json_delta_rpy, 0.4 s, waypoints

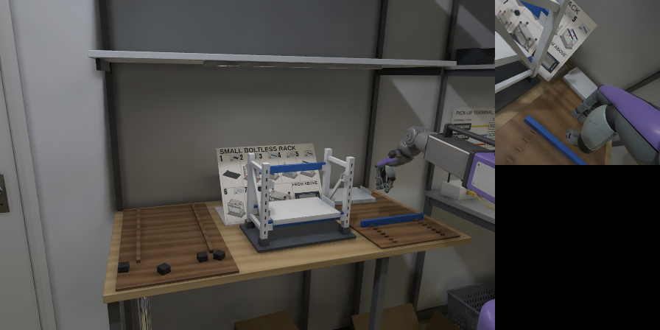R 792 39 154, -1 0 -100, 97 25 -1, 21, tips 15 29 122, 21 66 123, 4 66 123, -12 66 119, -27 68 108. Base. Camera -348 678 544, 96 -12 -25, -12 -99 1

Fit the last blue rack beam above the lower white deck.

{"arm": {"position": {"x": 4.0, "y": -52.6, "z": -83.7}, "rotation": {"roll": -0.4, "pitch": -0.5, "yaw": -0.5}, "thumb": {"thumb_x": 0.3, "thumb_y": 0.4, "thumb_z": -0.4}, "index": {"index_x": 0.0, "index_y": 0.2, "index_z": -0.1}, "middle": {"middle_x": 0.0, "middle_y": 0.1, "middle_z": 0.0}, "ring": {"ring_x": 0.1, "ring_y": -0.7, "ring_z": 0.0}}}
